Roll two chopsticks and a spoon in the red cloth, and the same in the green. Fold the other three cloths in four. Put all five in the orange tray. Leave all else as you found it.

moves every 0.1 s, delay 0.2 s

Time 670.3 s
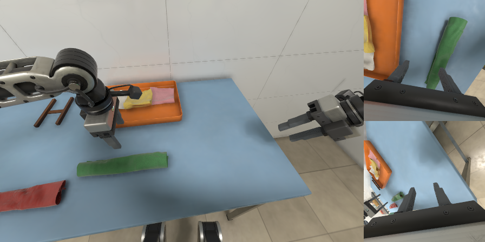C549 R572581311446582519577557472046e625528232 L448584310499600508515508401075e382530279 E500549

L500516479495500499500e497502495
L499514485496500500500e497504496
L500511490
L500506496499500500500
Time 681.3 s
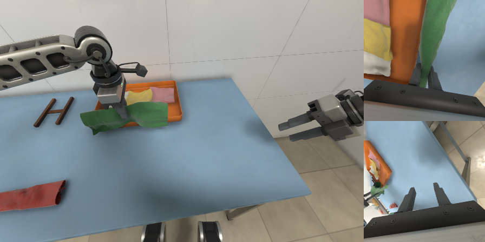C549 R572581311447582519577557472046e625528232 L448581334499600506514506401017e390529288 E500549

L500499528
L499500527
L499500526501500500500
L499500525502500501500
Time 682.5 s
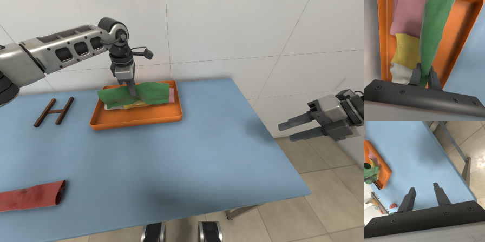C549 R572581311447582519577557472046e625528232 L447584364498600508514508401017e407530299 E500549

L500509505
L500510503
L500510502
L500509501
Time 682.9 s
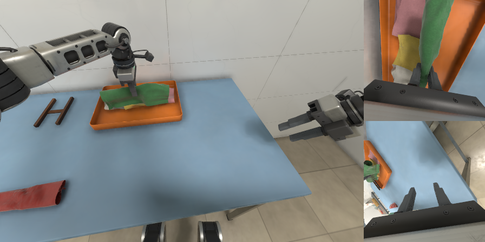C549 R572581311447582519577557472046e625528232 L447588367498600509514509401017e411531300 E500549

L500508499
L500508497499500499500
L500507494
L501506491498500500500
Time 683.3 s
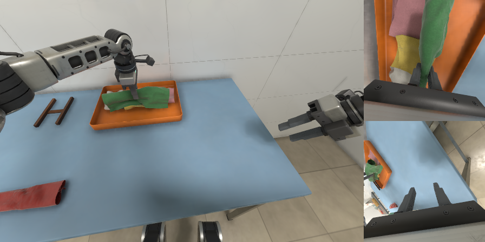C549 R572581311446582519577557472046e625528232 L447592367498600509514509401017e411533300 E500549

L502505489498500500500
L502505488
L501506489498500500500
L501506491498500500500
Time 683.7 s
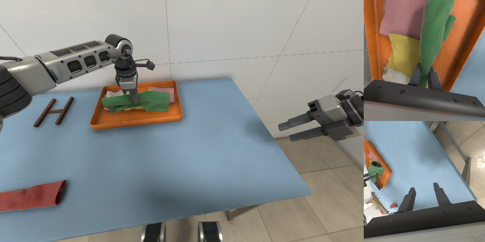C549 R572581311446582519577557472046e625528232 L448595363499600506514506401017e408535299 E500549

L502507492498500499500
L502507492498500499500
L501507493498500500500
L501507493498500500500
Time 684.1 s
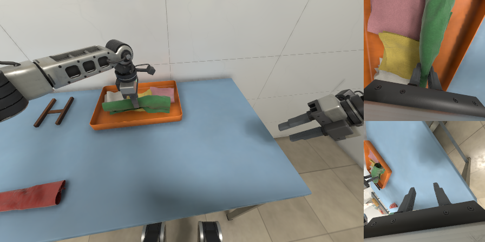C549 R572581311447582519577557472046e625528232 L448598359500600503514503401017e407536298 E500549

L500507494497500500500
L500507496497500499500
L501507497497500499500
L501507498496500499500
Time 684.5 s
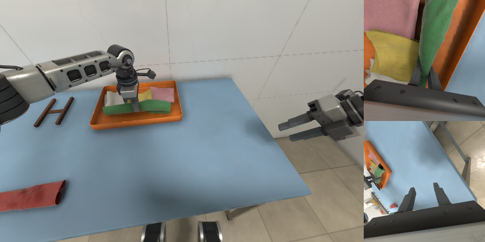C549 R572581311446582519577557472046e625528232 L448601357500600499514499401017e407538298 E500549

L501506498496500500500
L501505499496500500500
L500504499497500499500
L500504500498500499500
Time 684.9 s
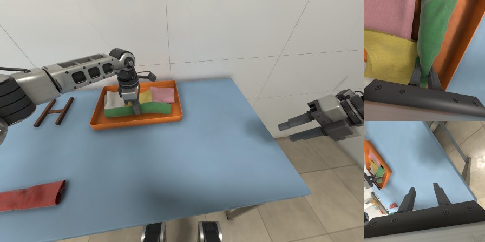C549 R572581311447582519577557472046e625528232 L449603356501600494514494401017e409539299 E500549

L500502500499500500500
hold
hold
hold
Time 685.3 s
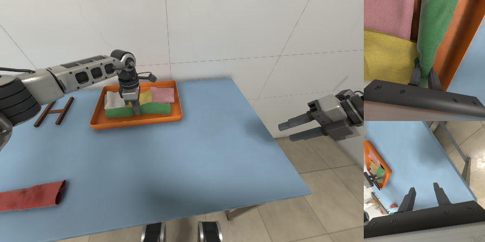C549 R572581311446582519577557472046e625528232 L449604356501600491514491401017e411540299 E500549

hold
hold
hold
hold
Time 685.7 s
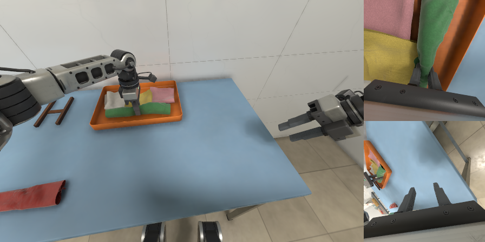C549 R572581311446582519577557472046e625528232 L449604356501600492514491401017e411540299 E500549

L499501501499500500500
L499501502498500500500
L500500503498500500500
L500500504498500499500
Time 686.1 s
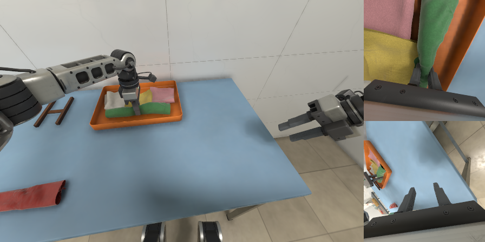C549 R572581311447582519577557472046e625528232 L448604356501599490514490402017e412540300 E500549

L500500504497500499500
L499501504497500500500
L499501505497500500500
L499501505497500500500
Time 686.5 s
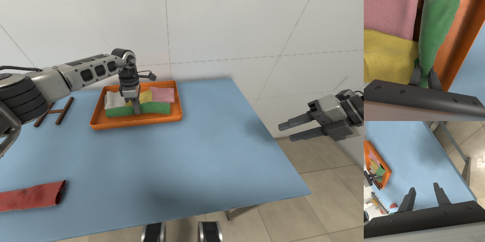C549 R572581311447582519577557472046e625528232 L448604358502599486514486402017e415540301 E500549

hold
L500501502499500500500
hold
L500501501
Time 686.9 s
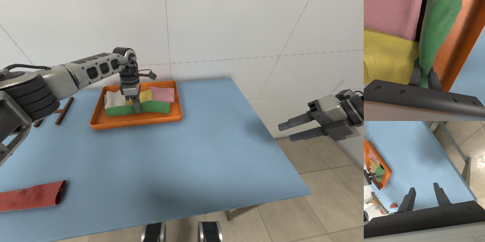C549 R572581311446582519577557472046e625528232 L448604359502599483514483402017e419540302 E500549

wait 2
L500500501500500500491
L499500502500500500506
L499499504
L499498504500499500507
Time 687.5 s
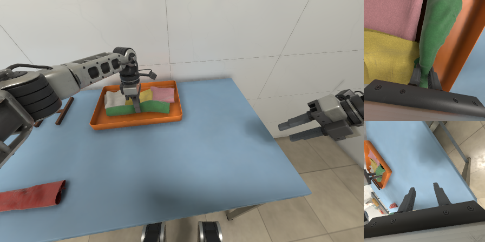C549 R572581311446582519577557472046e625528232 L448604359502598482514482403016e420540303 E500549

L500497503
L500497503500500500505
L500497503
L500497502501500500504
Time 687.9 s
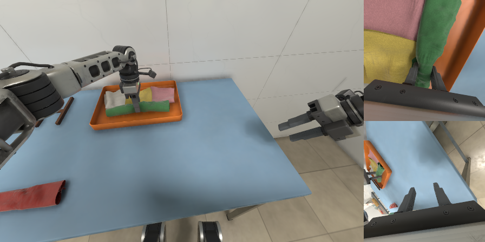C549 R572581311446582519577557472046e625528232 L448603360502598483515483403030e421539303 E500549

L500497502
L499497502501500500504
L500497502
L499497502
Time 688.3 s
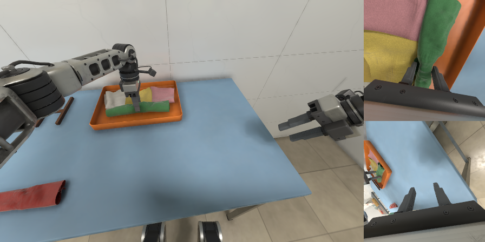C549 R572581311447582519577557472046e625528232 L448602362502599484515484402043e422538303 E500549

L500497501
hold
L500499500
hold
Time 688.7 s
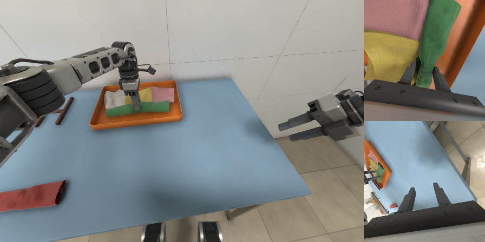C549 R572581311446582519577557472046e625528232 L448601362502599484514484402043e422538303 E500549

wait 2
L500497501501500500503
L500495501502500500505
L500491501502500500500
L500489501502500501500
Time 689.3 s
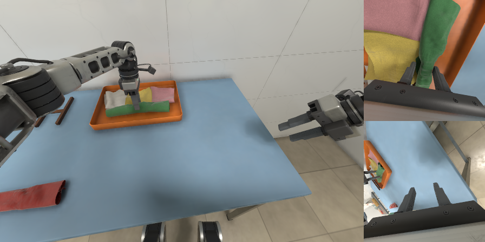C549 R572581311446582519577557472046e625528232 L448600362502599485514484402043e422537303 E500549

L500487501503500501500
L499485499503500500506
L498481496504500500500
L496478491505500501504
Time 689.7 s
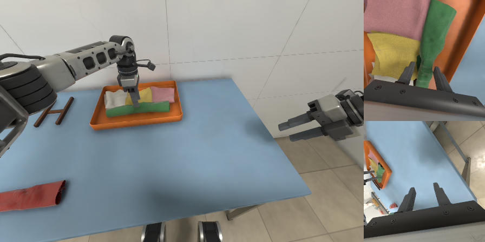C549 R572581311446582519577557472046e625528232 L447595363501599489515489402054e417534303 E500549

L492477484506500501500
L488478478506500501504
L485486475e466491482
L482493473502500500504
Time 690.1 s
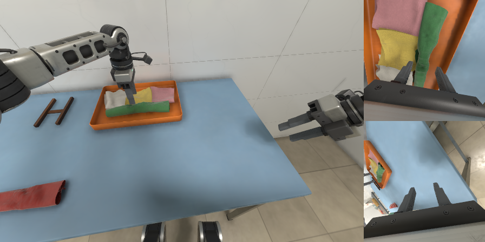C549 R572581311446582519577557472046e625528232 L446587359500600496515496401058e408531299 E500549

L477497471
L472498469500500500503
L468499466
L465500464499500500504
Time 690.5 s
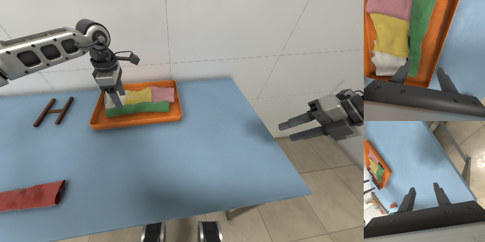C549 R572581311446582519577557472046e625528232 L438582348500600501515501401066e393528290 E500549

L462500462
L461499461499500500503
L461499460
L462499460500500500504
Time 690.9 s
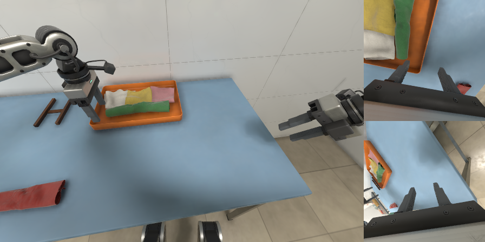C549 R572581311446582519577557472046e625528232 L421582330500600500515500401076e375528270 E500549

L464500462
L466500463499500500500
L468501462
L470502461
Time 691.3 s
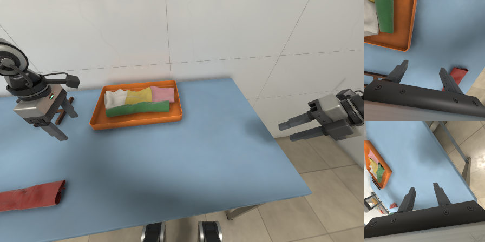C549 R572581311446582519577557472046e625528232 L406581315500600501515501401080e368527254 E500549

L470503460
L471504459
L472505460
L474506461
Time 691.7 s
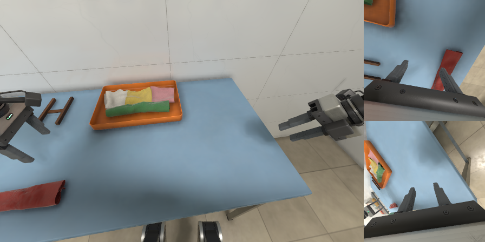C549 R572581311446582519577557472046e625528232 L393582299500600500515500401080e365525232 E500549

L476507465e509496459
L479507470e510498466
L483507476e509497474
L487508481e507499482
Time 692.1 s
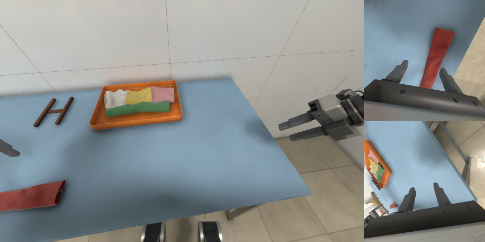C549 R572581311446582519577557472046e625528232 L381585282500600500515500401080e368522212 E500549

L490509486
L492510490
L495509493
L497506496
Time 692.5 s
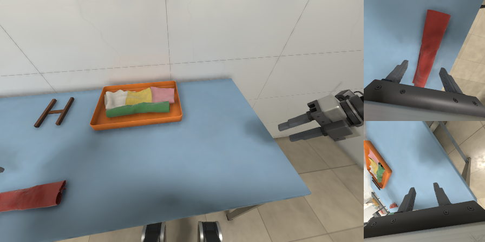C549 R572581311446582520577557472046e625528232 L376589274500600500515500401080e371522202 E500549

L499503499
hold
hold
L500500500
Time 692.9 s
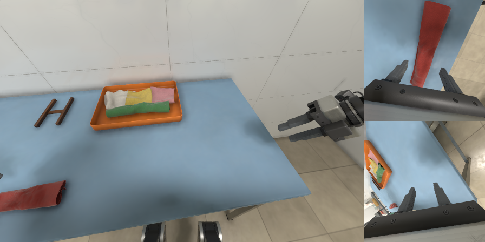C549 R572581311447582519577557472046e625528232 L374592272500600500515500401080e372522201 E500549

L500501500500500500497
L501505500
L503510500
L504516500
L505519500
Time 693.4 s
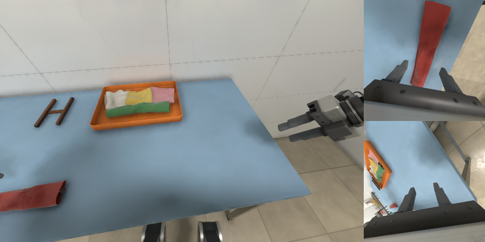C549 R572581311446582519577557472046e625528232 L374593272500600500515500401080e371522201 E500549

L504518500500500500495
L503515500500500500493
L501513500500500500500
L500511500
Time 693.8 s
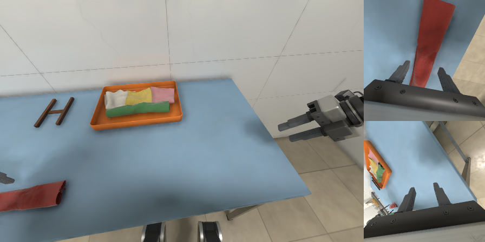C549 R572581311447582519577557472046e625528232 L376600272500600500515500401072e371522204 E500549

L500509500
L500508500
L500505500
L500503500500500500497
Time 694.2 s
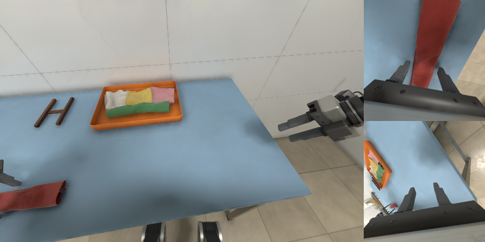C549 R572581311446582519577557472046e625528232 L376605272500600500515500401070e370522206 E500549

hold
hold
hold
hold
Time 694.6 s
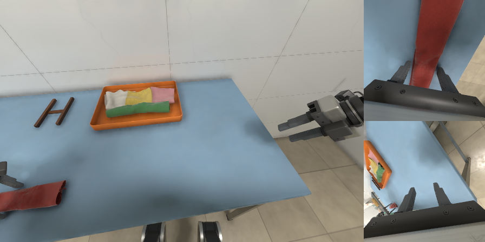C549 R572581311446582519577557472046e625528232 L376607272500600500515500401067e369522206 E500549

hold
L500500501500500500497
hold
L500500502
hold
L499500502
Le500504499
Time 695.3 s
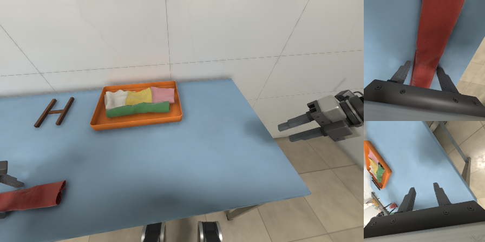C549 R572581311446582519577557472046e625528232 L376607272500600500515500401067e369522207 E500549

L500500501500500500497
L500500501
L500500502500500500497
hold
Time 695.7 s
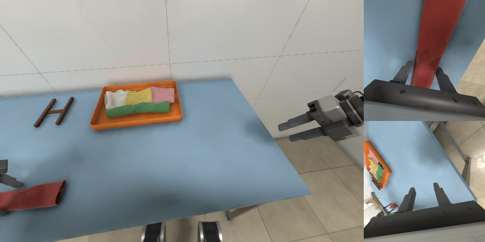C549 R572581311447582519577557472046e625528232 L376606273500600500515500401061e369523207 E500549

L499500502500500500497
hold
L500500501500500500497
L500500501
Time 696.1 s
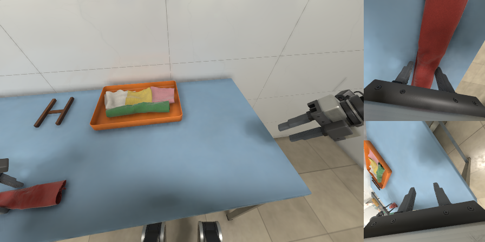C549 R572581311446582519577557472046e625528232 L376606274500600499515500401055e369523208 E500549

L500500502501500500497
hold
L500500501500500500497
hold
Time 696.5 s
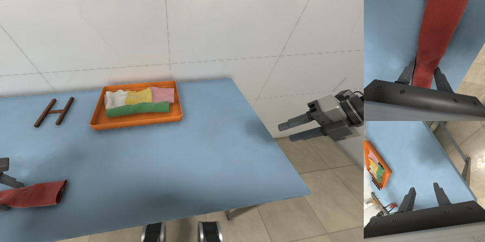C549 R572581311446582519577557472046e625528232 L376606274500600500515500401049e369523208 E500549

L500500500500500500497
hold
L500500500500500500497
hold
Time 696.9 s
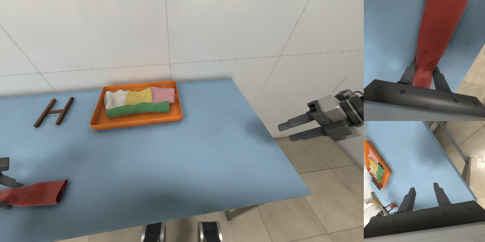C549 R572581311446582519577557472046e625528232 L376606274500600500515500401043e369523208 E500549

L500500500500500500497
hold
L500500500500500500497
hold
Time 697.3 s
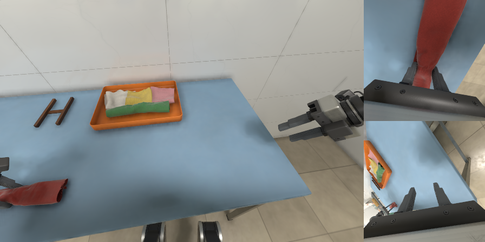C549 R572581311446582519577557472046e625528232 L376606274500600500515500401038e369523208 E500549

L500500500500500500497
hold
L500500500500500500497
hold
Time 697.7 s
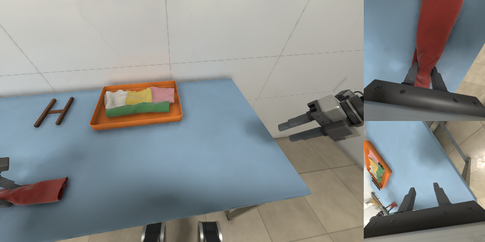C549 R572581311446582519577557472046e625528232 L376606274500600500515500401032e369523208 E500549

L500500500500500500497
hold
L500500500500500500497
hold
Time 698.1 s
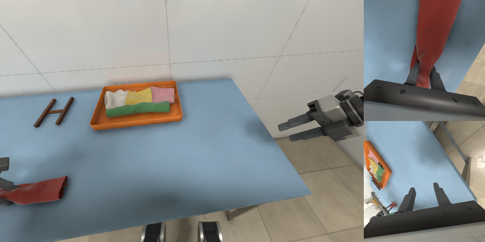C549 R572581311446582519577557472046e625528232 L376606274500600500515500401027e369523208 E500549

L500500500500500500497
hold
L500500500500500500497
hold
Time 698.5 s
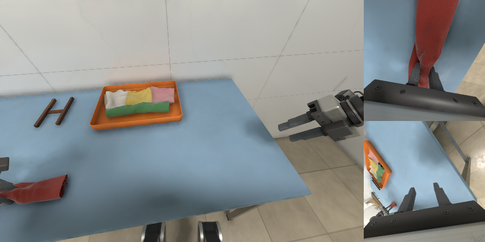C549 R572581311446582519577557472046e625528232 L376606274500600500515500401021e369523208 E500549

L500501500500500500497
hold
hold
hold
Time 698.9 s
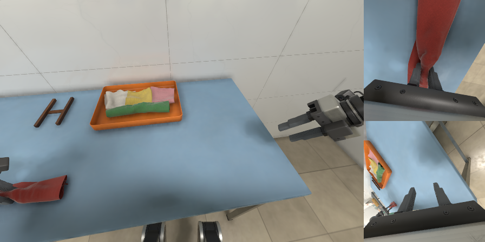C549 R572581311446582519577557472046e625528232 L376606274500600500515500401018e369523208 E500549

hold
hold
hold
hold
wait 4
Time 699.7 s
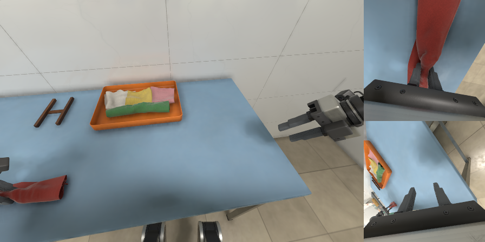C549 R572581311446582519577557472046e625528232 L376606274500600500515500401018e369523208 E500549

hold
L500499500
L500497500
L500494500500500500497
L500492500
L500490500
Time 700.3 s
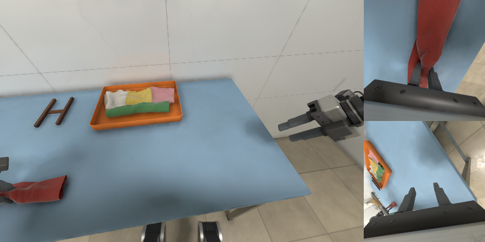C549 R572581311447582519577557472046e625528232 L376605274500600500515500401017e369523208 E500549

L500489500500500500497
L500487501
L500485502
L501483503
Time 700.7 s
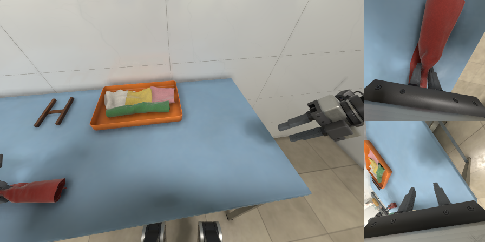C549 R572581311447582519577557472046e625528232 L376602274500600500515500401016e369522206 E500549

L502481505
L503481506
L504482507
L504484507e498506504
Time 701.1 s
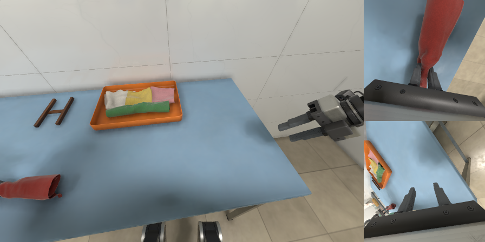C549 R572581311447582519577557472046e625528232 L376594275500600500515500401016e370522206 E500549

L505486508e498505506
L509487511501500500500
L515488514
L520489517501500500500
